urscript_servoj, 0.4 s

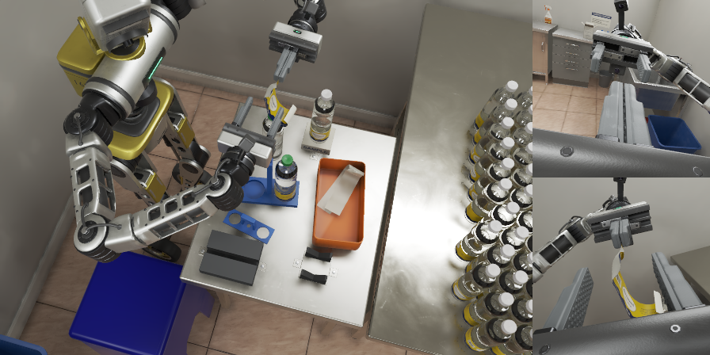R joints 101 56 -79 94 -8 53 -65, 450 -91 470, 0 100 0, 100 0 0, 60. L joints 110 45 -91 95 1 39 -71, 451 -1 476, 0 -100 0, -100 0 0, 0. Torso joints 480. Base. Camera 678 -643 1393, -16 40 -90, 93 37 0
servoj([1.7594, 0.9725, -1.3757, 1.6325, -0.1408, 0.9271, -1.1359]) # right
rq_move(116) # right
servoj([1.9258, 0.7780, -1.5873, 1.6608, 0.0123, 0.6845, -1.2390]) # left
rq_move(254) # left
set_torso([0.480])
set_base([0.000, 0.000, 0.0000])

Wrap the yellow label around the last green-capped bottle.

servoj([1.7568, 0.9739, -1.3750, 1.6347, -0.1381, 0.9230, -1.1361]) # right
rq_move(255) # left
set_base([0.000, 0.000, 0.0003])
